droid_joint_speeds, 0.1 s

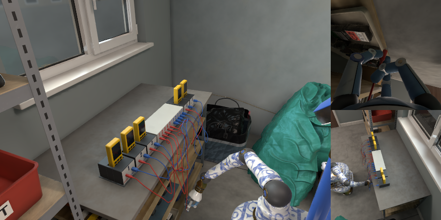R joints 64 97 46 80 139 -28 12, 530 -131 183, 29 47 -84, -83 56 2, 14, tips 0 -16 143, -18 -10 95, -5 6 146. Torso joints 123. Base. Camera 140 860 1501, 42 -78 -47, -89 -46 -4

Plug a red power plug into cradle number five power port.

[0.00, 0.00, 0.00, 0.00, 0.00, 0.00, 0.00, 1.00, 0.000, 0.062, -0.041, 0.000, 0.000, 0.000, 0.011, -0.025, -0.011, 0.000, 0.000, 0.000, 0.00]
